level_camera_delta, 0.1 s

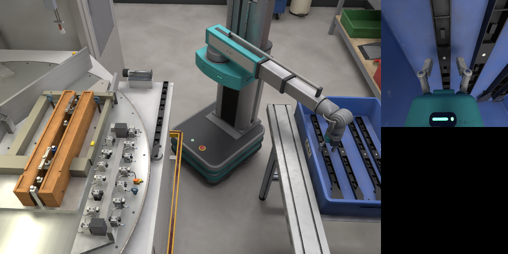R 614 1104 933, 0 100 0, 100 0 -5, 46. Camera 1930, 0 72 70, 100 0 0

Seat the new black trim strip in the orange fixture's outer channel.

R500472500
